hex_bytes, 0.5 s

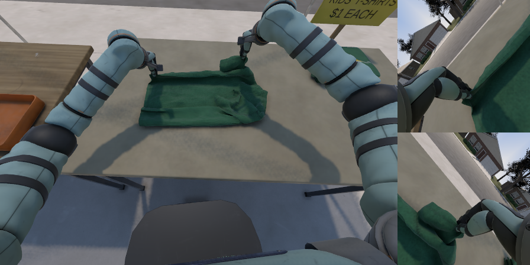R 176 353 518, -1 100 7, -7 -7 100, 0, tips 13 33 105, 18 42 105, 3 40 106. L -167 408 476, 0 100 9, -4 9 -99, 0, tips 13 -34 106, 18 -43 106, 3 -41 105. Base. Head -6 49. Camera 452, 2 89 46, 100 -2 0

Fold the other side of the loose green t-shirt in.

8246877017B37FB7D8FE280080080080080080080080080080C88B795882810819FFF800800800800800800800800800800800800800800
